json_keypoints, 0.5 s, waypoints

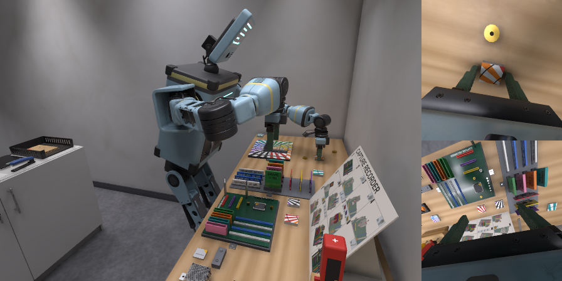R 396 -182 278, -1 0 -100, 0 100 0, 110. L 567 343 20, 0 0 -100, -6 100 0, 62. Base. Camera 547 -1048 602, -41 85 -34, 91 41 -6
{"right": {"points": [397.5, -181.5, 397.6, 395.9, -246.8, 277.7, 396.1, -116.8, 277.4]}, "left": {"points": [566.4, 342.6, 140.4, 564.4, 383.6, 20.5, 569.1, 302.0, 20.3]}, "base": [0.0, 0.0, 0.000]}

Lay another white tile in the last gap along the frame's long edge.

{"left": {"points": [566.3, 342.3, 141.5, 565.1, 370.8, 21.6, 568.3, 314.2, 21.5]}, "base": [0.1, 0.0, 0.000]}
